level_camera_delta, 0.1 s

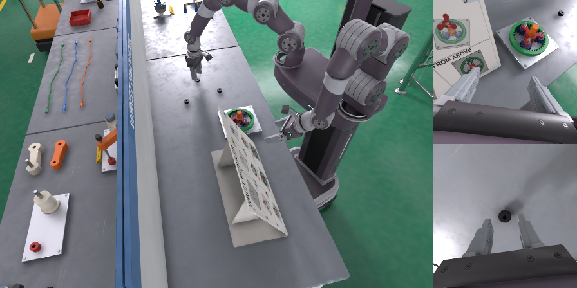R -145 925 1230, -1 100 0, -37 0 -93, 46. L 191 860 756, -61 71 36, 50 0 86, 90. Base. Camera 974, -3 77 63, 100 4 0

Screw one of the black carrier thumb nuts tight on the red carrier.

R502515499500499500500 L500500500 B500500500
